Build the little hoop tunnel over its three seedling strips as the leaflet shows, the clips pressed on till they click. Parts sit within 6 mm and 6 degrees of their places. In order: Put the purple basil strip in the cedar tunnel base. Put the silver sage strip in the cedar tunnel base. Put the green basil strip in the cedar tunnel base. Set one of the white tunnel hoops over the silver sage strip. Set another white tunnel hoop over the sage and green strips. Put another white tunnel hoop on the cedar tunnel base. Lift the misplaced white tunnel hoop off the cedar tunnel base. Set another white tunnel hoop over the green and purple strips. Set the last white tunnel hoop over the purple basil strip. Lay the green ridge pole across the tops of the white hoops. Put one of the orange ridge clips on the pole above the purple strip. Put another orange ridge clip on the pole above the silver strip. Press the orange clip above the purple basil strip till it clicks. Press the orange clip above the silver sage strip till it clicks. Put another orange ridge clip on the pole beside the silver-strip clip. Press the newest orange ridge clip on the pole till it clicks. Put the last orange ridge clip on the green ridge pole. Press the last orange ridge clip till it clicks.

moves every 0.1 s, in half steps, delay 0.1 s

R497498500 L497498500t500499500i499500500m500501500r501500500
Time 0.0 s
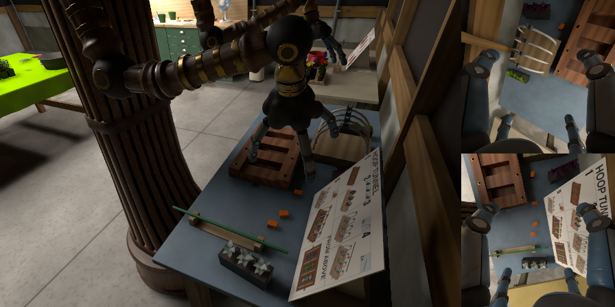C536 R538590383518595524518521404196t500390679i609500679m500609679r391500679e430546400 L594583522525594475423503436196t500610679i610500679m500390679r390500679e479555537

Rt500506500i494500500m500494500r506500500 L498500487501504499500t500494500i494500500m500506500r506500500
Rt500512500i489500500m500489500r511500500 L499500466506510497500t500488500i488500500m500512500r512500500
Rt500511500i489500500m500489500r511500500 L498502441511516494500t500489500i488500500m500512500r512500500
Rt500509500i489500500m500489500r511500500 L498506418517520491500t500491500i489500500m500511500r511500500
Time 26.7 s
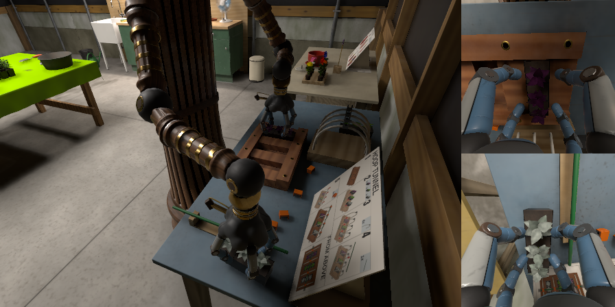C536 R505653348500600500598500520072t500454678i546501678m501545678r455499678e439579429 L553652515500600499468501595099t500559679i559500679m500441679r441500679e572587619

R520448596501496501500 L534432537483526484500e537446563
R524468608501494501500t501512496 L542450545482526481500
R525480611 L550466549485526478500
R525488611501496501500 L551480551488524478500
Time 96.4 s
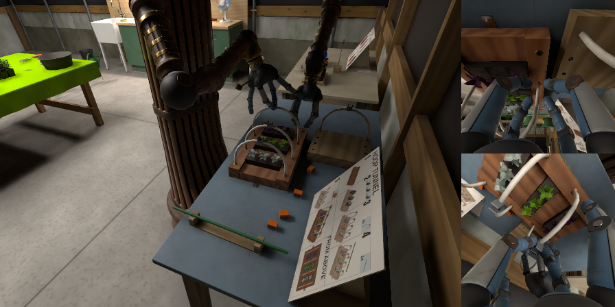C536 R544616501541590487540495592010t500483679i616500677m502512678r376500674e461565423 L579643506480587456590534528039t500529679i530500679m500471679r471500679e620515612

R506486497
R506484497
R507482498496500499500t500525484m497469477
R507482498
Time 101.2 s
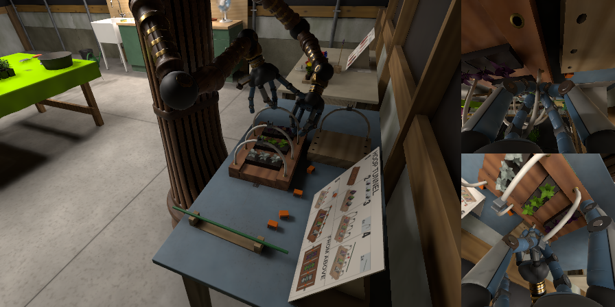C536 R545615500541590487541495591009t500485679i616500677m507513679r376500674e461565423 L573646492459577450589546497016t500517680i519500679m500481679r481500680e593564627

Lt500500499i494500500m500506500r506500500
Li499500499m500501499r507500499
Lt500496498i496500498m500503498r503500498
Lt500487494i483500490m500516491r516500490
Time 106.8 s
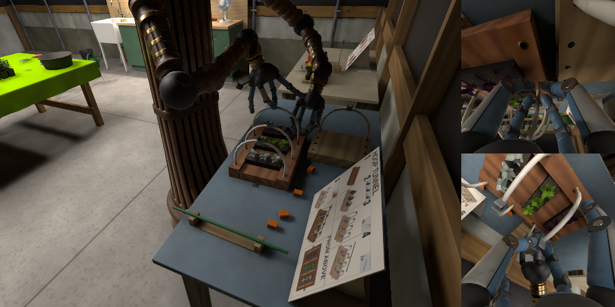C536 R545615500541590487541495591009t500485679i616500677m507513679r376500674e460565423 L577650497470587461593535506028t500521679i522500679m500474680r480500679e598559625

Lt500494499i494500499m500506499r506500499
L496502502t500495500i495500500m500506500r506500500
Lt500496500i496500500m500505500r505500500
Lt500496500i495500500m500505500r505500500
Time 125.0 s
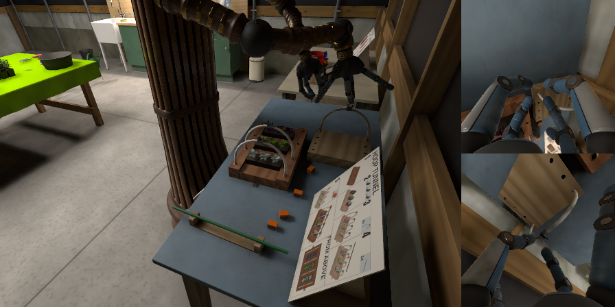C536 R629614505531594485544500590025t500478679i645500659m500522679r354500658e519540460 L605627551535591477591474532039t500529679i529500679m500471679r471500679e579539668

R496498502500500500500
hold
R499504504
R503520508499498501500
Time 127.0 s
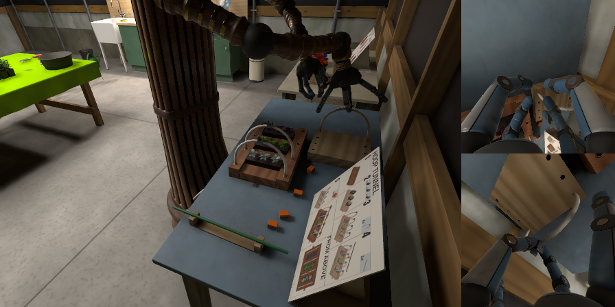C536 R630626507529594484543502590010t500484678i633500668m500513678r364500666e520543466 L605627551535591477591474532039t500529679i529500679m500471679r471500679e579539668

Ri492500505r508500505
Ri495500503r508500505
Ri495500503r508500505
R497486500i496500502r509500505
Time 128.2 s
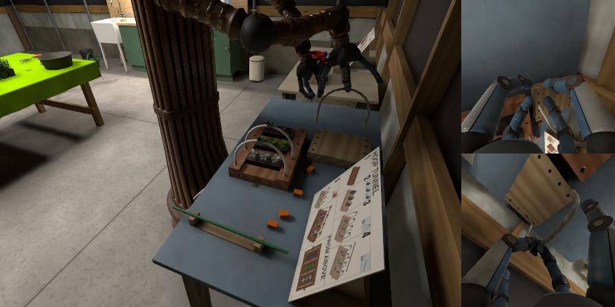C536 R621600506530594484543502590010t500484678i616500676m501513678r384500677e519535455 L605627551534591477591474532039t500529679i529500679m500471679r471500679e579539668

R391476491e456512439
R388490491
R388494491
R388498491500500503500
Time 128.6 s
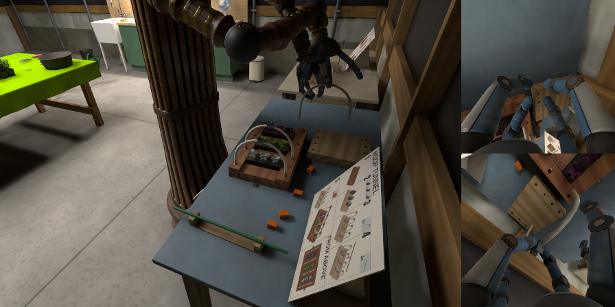C536 R598595505531594485542501591010t500484678i615500677m501513678r384500677e508539440 L605627551535591477591474532039t500529679i529500679m500471679r471500679e579539669

R388496491e448520456
R387498492e448518459
R388498491500500503500e445522462
R388508491e442526465
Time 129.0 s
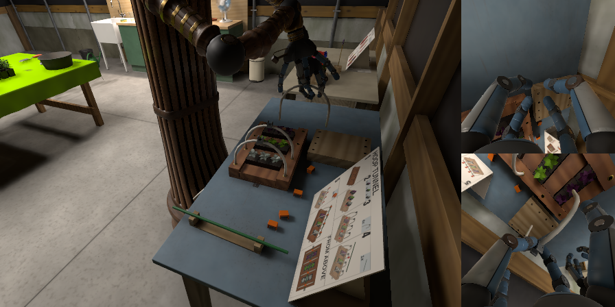C536 R575594503532594485541500591010t500484678i615500677m501513678r384500677e495544430 L605627551535591477591474532039t500529679i529500679m500471679r471500679e579539669

R391520491500500503500e440526468
R404540492
R418562494500500503500
R446566496
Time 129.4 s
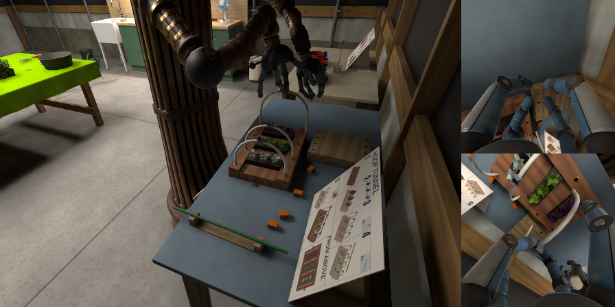C536 R553601501532594486541500591010t500484678i615500677m501513678r384500677e481550423 L605627551535591477591474532039t500529679i529500679m500471679r471500679e579539669

R475556501
R492534500
R496512502501498501500
hold
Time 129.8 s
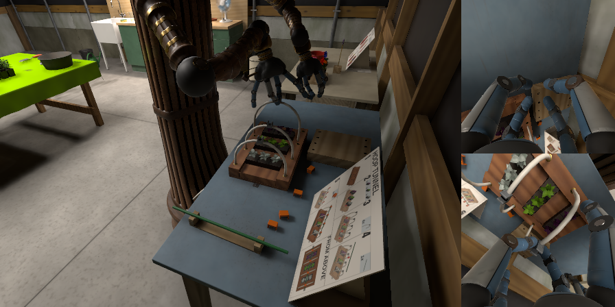C536 R549611501531594486541501591010t500484678i615500677m501513678r384500677e474556422 L605627551534591477591474532039t500529679i529500679m500471679r471500679e579539669

R494498500500500500500
hold
R497498500
R500502497501502499500
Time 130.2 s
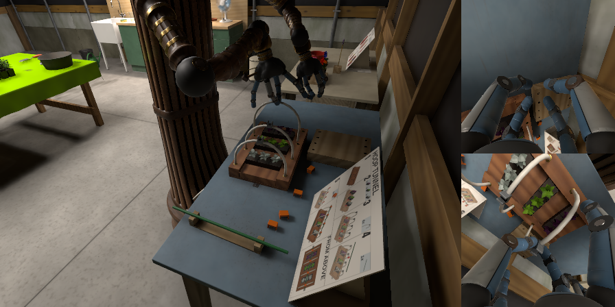C536 R548611501531594486541500591010t500484678i615500677m501513678r384500677e473556422 L605627551535591477591474532039t500529679i529500679m500471679r471500679e579539668

R501506496503502500500
R498508496503502500500
R497508497
R497508500
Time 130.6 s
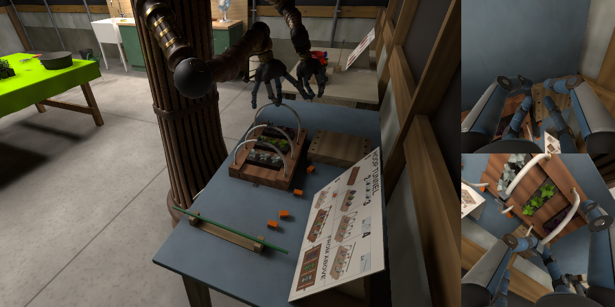C536 R549612500531594487542499591010t500484678i615500677m501513678r384500677e472556422 L605627551535591477591474532039t500529679i529500679m500471679r471500679e579539668

R497508500m498468476
R497508500
R497506500
R497504500
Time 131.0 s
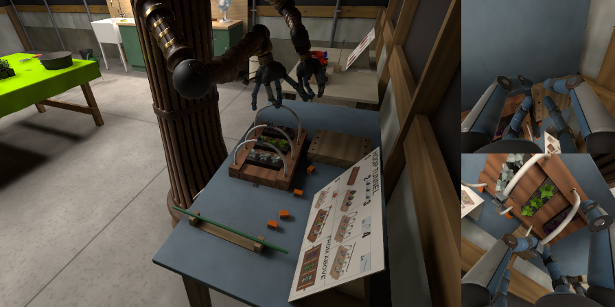C536 R549615500531594487542499591010t500484678i615500677m500513678r384500677e471557422 L605627551535591477591474532039t500529679i529500679m500471679r471500679e579539668

hold
hold
R496508502
R497520503499498499500
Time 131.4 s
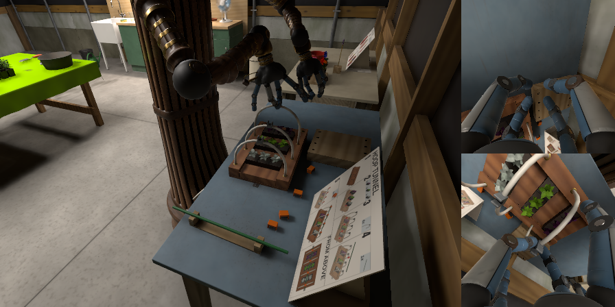C536 R549615500531594487542499591010t500484678i615500677m500513678r384500677e471557422 L605627551535591477591474532039t500529679i529500679m500471679r471500679e579539668

R497530503
R497534500
R497530500
R496524502
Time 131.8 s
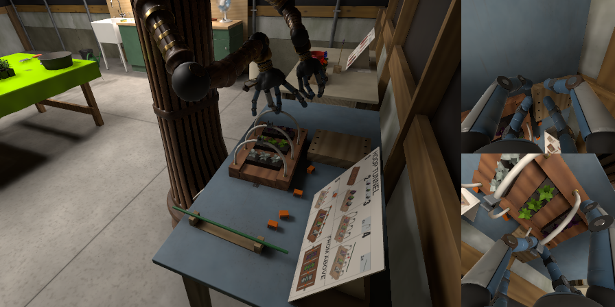C536 R549622500531594487541499591010t500484678i615500677m500513678r384500677e470559423 L605627551535591477591474532039t500529679i529500679m500471679r471500679e579539668

R497512500
hold
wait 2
Rt500512493m500483489
Rt500501500m500499500
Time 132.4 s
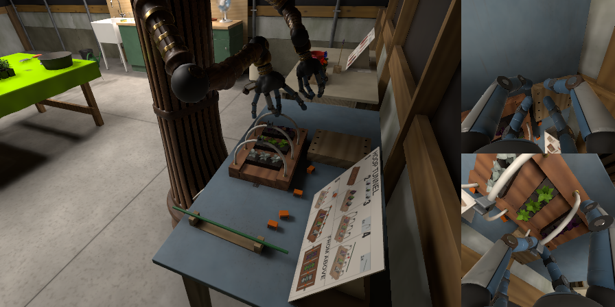C536 R549625500531594487541499591010t500484678i615500677m500514678r384500677e469560423 L605627551535591477591474532039t500529679i529500679m500471679r471500679e579539668

Rt500499500m500501500
Rt500498500m500501500
Rt500498499m500501499
Rt500498499i502500499m500503499r498500499
Rt500496499m500505499
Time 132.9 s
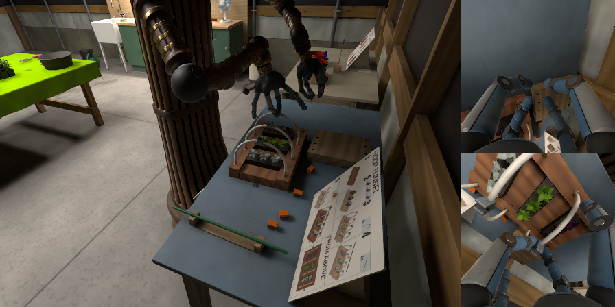C536 R549624500531594487541499591015t500481678i615500677m500516679r384500677e469560423 L605627551535591477591474532039t500529679i529500679m500471679r471500679e579539668

Rt500497500i504500498r496500498
Rt500499501i516500492m500504501r485500491
Ri520500489r481500489
R497492500i516500490r480500487
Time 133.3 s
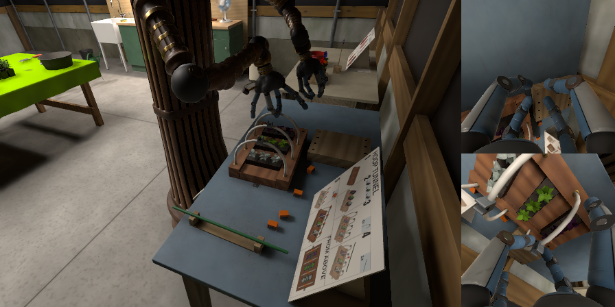C536 R549624500531594487541499591023t500478679i626500672m500521678r375500672e469560423 L605627551535591477591474532039t500529679i529500679m500471679r471500679e579539668

R497478500i514500490r485500489e511488497
R494458497i510500492r490500492
R490436496i508500494
R481420491r496500497
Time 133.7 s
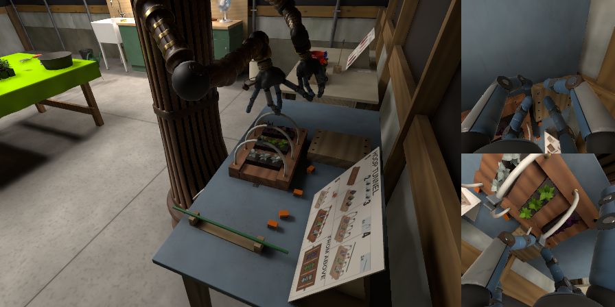C536 R549618500531594487541499591023t500479679i643500660m500521679r357500660e470558422 L605627551535591477591474532039t500529679i529500679m500471679r471500679e579539668

R470410480i502500498
R464414474e492462471
R467430474e502440466
R477454484i504500496e512436470
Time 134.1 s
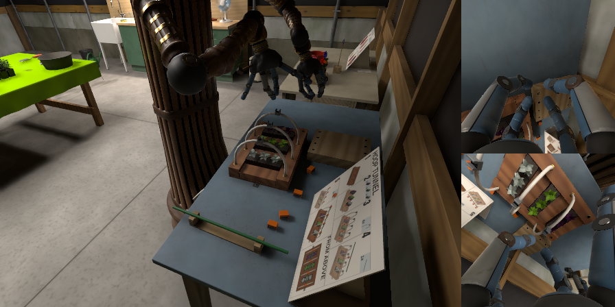C536 R543600496532594487541499591023t500479679i643500660m500521679r354500657e469552417 L605627551535591477591474532039t500529679i529500679m500471679r471500679e579539668

R488480492i503500497
hold
R497498500i503500497
Ri503500497
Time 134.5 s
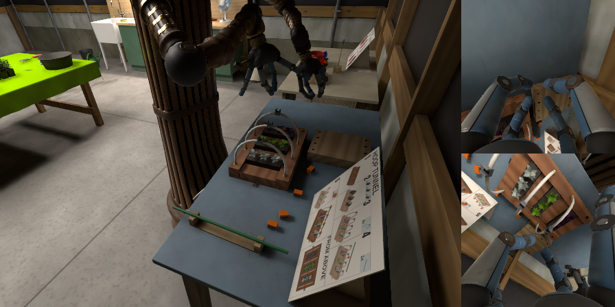C536 R541596494531594487541499591023t500479679i641500662m500521679r354500657e470544413 L605627551535591477591474532039t500529679i529500679m500471679r471500679e579539669

Rt500495502i502500498m500505502r502500502
Rt500474507i494500504m500526507r510500508
R497500500t500446508i485500510m500555508r523500516
Rt500432502i476500513m500575500r531500518
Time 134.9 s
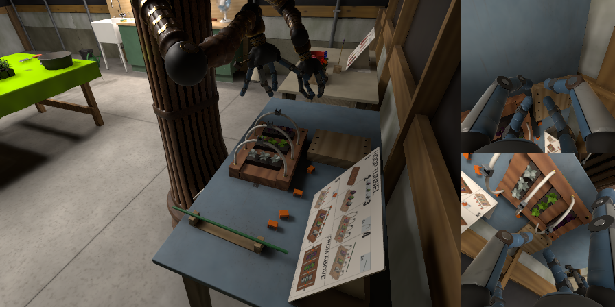C536 R541596494531594487541499591053t500463684i635500667m500535683r360500662e470544413 L605627551535591477591474532039t500529679i529500679m500471679r471500679e579539669

Rt500446495i484500508m500560495r526500513
Rt500463491i490500503m500540491
Rt500480493i493500501
Rt500489497i495500501
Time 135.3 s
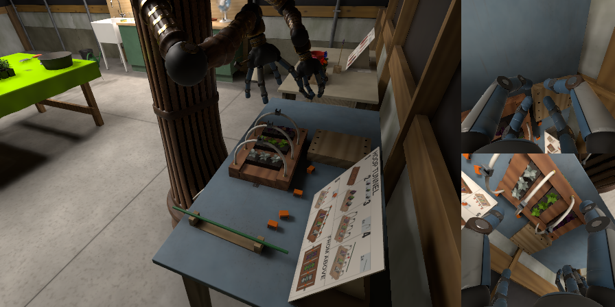C536 R541596494531594487541499591190t500395681i614500678m500605681r389500678e470544413 L605627551535591477591474532039t500529679i529500679m500471679r471500679e579539669

Rr501500501
Rt500499500
Rt500502500 Li501500500r499500500
Lt500510503i515500504m500490503r485500505
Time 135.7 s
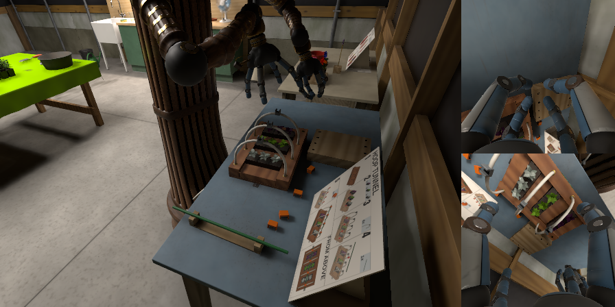C536 R541596494531594487541499591196t500388679i610500679m500610679r390500679e470544413 L605627551535591477591474532039t500529679i529500679m500471679r471500679e579539669

Lt500535508i548500508m500465507r452500508
Lt500556506i591500494m500439505r410500494
Lt500561499i588500483m500437499r412500483
Lt500544493i571500471m500451492r429500471
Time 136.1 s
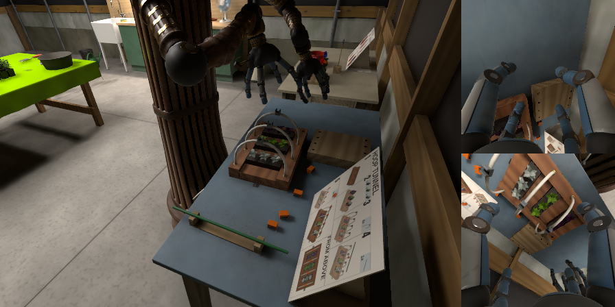C536 R541596494531594487541499591196t500390679i610500679m500610679r390500679e470544413 L605627551535591477591474532127t500574687i594500685m500427687r407500685e579539669

Lt500527493m500473493
Lt500513496i517500487m500488496r483500487
Lt500506498
Li504500497
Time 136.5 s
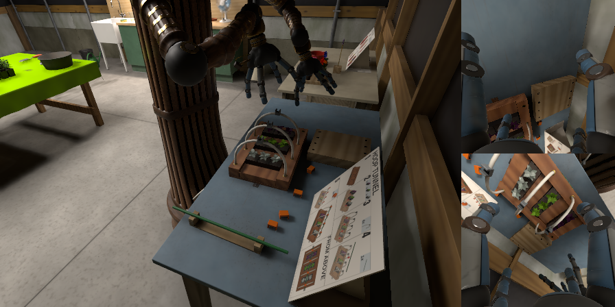C536 R541596494531594487541499591196t500390679i610500679m500610679r390500679e470544413 L605627551535591477591474532196t500610679i643500660m500391679r356500659e579539669

R496498499t500502500i497500500m500498500r503500500 Lt500494500i503500497m500502500
R481500491502506504500t500508500i491500500m500492500r508500500 Lt500486500m500507500
R464504480503514506500t500512500i488500500m500488500r512500500e480486484 Lm500511500
R442508468506524508500t500511500i488500500m500488500r511500500e464470469 Lt500491499m500510499
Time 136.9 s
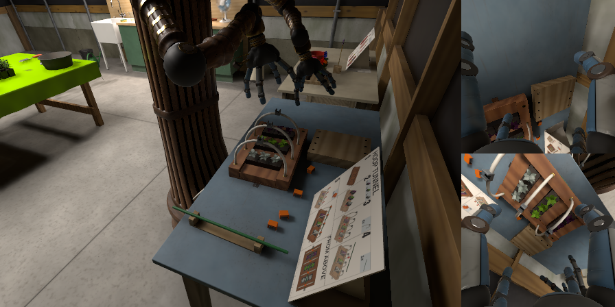C536 R539596493529595487544499590189t500396679i603500679m500604679r396500679e469544413 L605627551535591477591474532186t500601679i645500658m500396680r357500660e579539669

R425510457507530513500t500508500i488500500m500489500r510500500e448464462 Lt500494499m500510499
R416512449509532514500t500505500i488500500m500489500r510500499e434462460 Lt500495500m500511500
R415512447510534515500t500505500i488500500m500489500r510500499e418482467 L496496499t500495500m500512500
R415512450509534517500t500506500i488500500m500489500r511500500e407504476 L487484493499496504500t500494500m500512500e525482488
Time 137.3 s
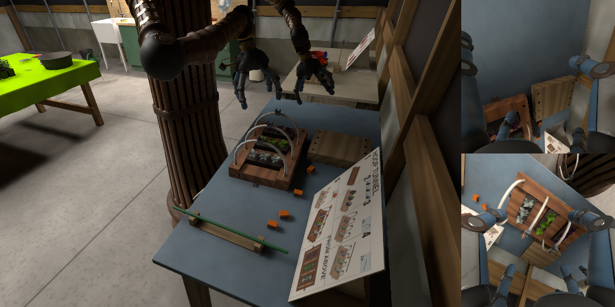C536 R523599483519597487563499578164t500407679i588500679m500590679r410500679e458537405 L605627551535591477591474532163t500592679i646500658m500410679r357500660e579539669

R415512450509534517500t500507500i488500500m500489500r512500500e400510483 L478470485499494510500t500493500m500512500e547462479
R416514449509534517500t500508500i488500500m500488500r512500500 L474458478500492514500t500492500m500512500e547468473
R416514449510534515500t500509500i488500500m500488500r512500500 L470452474501490517500t500492500m500512500e537486472
R414512449510534515500t500509500i488500500m500488500r512500500 L468448473499488518500t500492500m500512500
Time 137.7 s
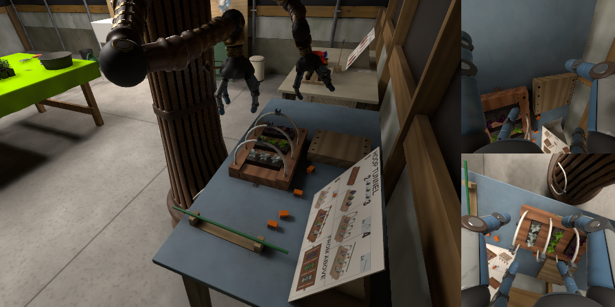C536 R504602473505600491581501559141t500416679i574500679m500576679r424500679e436538401 L601620548528593479591481537140t500584679i646500658m500424679r357500660e586534665

R414512449509534517500t500509500i488500500m500488500r512500500 L465448473499488518500t500492500m500512500
R416512449508532515500t500509500i488500500m500488500r512500500 L467450474499488518500t500492500m500512500
R418512447508534515500t500509500i488500500m500488500r512500500 L467450474499490518500t500492500m500512500
R415512447509534517500t500511500i488500500m500488500r512500500 L468450473499490518500t500490500m500512500
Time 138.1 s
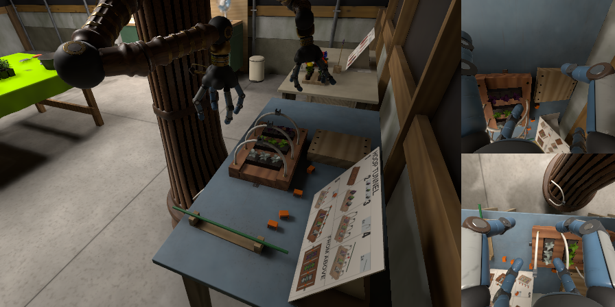C536 R486605462493600499593507537115t500427679i560500679m500562679r438500679e409539402 L594609542517596480589494546115t500573679i646500658m500438679r357500660e591533660

R415514447509534517500t500512500i488500500m500488500r512500500 L468450473499488518500t500488500m500512500
R416516449508534515500t500512500i488500500m500488500r512500500 L468452473499488518500t500488500m500512500
R416520452509534514500t500512500i488500500m500488500r512500500 L467450474499490518500t500488500m500512500
R417524454509532514500t500513500i488500500m500487500r512500500 L467450474499490518500t500488500m500512500
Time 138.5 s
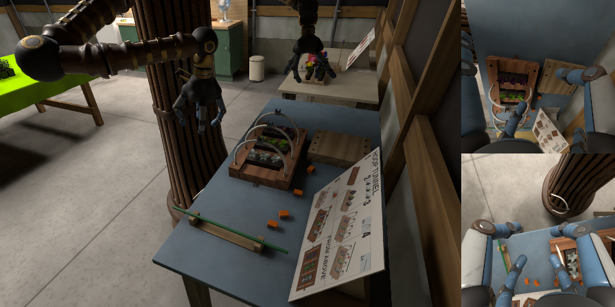C536 R467608451483598509598516513087t500442679i546500679m500548679r452500679e384536408 L586599536506598480584506554087t500559679i646500658m500453679r357500660e596533654

R418532459509532517500t500513500i488500500m500487500r512500500 L468450475499488518500t500488500m500513500
R418540464509534517500t500513500i493500500m500488500r512500500 L470452474498488520500t500488500m500513500
R423548468508534515500t500513500i494500500m500494500r506500500 L470452474496490519500t500488500m500513499
R431552479508534515500t500513500i496500500m500495500r506500500 L468452475498490517500t500488500m500513499
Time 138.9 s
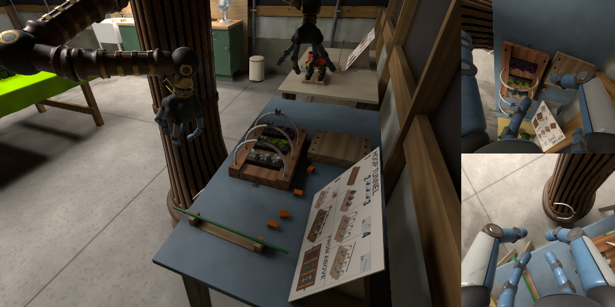C536 R449616443476595522596526489056t500458679i534500679m500533679r466500679e365534418 L579588530494598479577518561057t500544679i646500658m500467679r357500660e601533647

R443554488509532514500t500503499i494500498m500494498r505500498 L468452475499490518500t500488500m500506500
R452558493509532514500t500508496i484500493m500484493r516500493 L470452474498488520500t500488500m500505500
R458564498508534515500t500504500i499500500m499500500r501500500 L470452474498488520500t500488500
R462566505508534515500t500507499i495500498m500494498r506500498 L468452475499490518500t500498499m500506498
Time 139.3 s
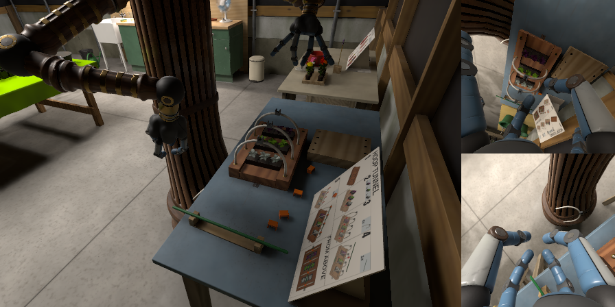C536 R437629441474590535587538468035t500469677i523500676m500523676r476500676e356537427 L572577524483596477569528567033t500529679i646500658m500477679r357500660e605533641

R466568510507532513500t500510496i490500495m500490495r510500495 L468452475499490518500t500493496i495500504m500515493r500500499
R474570514507532513500t500498501i504500502m500504502r496500502 L468452475498488520500t500497500i501500500m500500501r497500497
R476570516508534515500t500496503i509500504m500509504r492500504 L468452475496488519500t500494498i498500501m500505497r498500498
R479570519508534515500m500512505e506538522 L468452475496488519500t500491496i494500505m500510494r500500499
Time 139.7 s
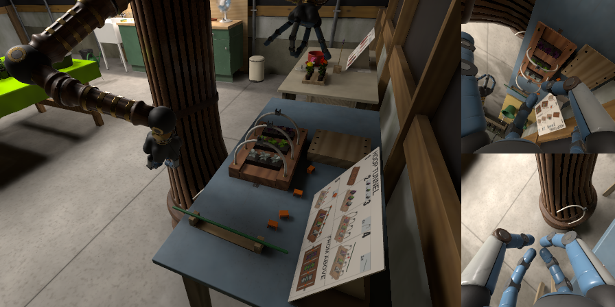C536 R430644443475584548572549451028t500474677i521500676m500521676r478500676e354546434 L564566519472593475558537572018t500522677i644500659m500484677r359500662e609532633

R482572522507532513500t500499501i505500502 L470452477498490520500t500500501i502500499m500495502r495500495
R485572524507532513500 L470452477498490520500t500501501i501500499m500498501r495500496e513492474
R488570527506534514500 L470452477496488519500t500499500i495500504m500502499r498500498
R491568527506534514500 L471456478498490517500t500502502i502500498m500494503r495500496
